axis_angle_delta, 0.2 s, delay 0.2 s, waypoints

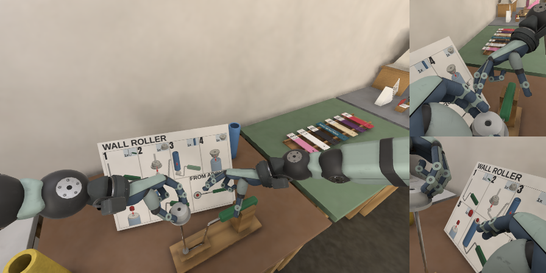R 376 -108 213, -36 62 -69, 82 57 8, 81, tips 13 -11 103, 20 89 104, 5 90 105, -9 34 56. L 344 -1 267, -37 -57 -73, -85 52 2, 29, tips 13 -17 105, 19 -57 104, 5 -60 105, -8 -37 47. Base. Head -11 39. Camera 137 -18 625, 76 -15 -63, -20 -98 0

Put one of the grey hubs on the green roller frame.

right position: 0.1 -0.1 0.0; rotation: -0.39 0.91 0.15 0.1; thumb: 0.0 0.0 0.0; index: 0.0 0.0 0.0; middle: 0.0 0.0 0.0; ring: 0.0 0.0 0.0
left position: 0.0 0.0 -1.0; rotation: 0.94 -0.31 0.12 0.6; gripper: 1.4; thumb: 0.0 -0.9 -0.3; index: 0.0 0.3 -0.1; middle: 0.0 0.7 -0.2; ring: 0.0 0.0 0.0
base: 0.0 0.0 0.0
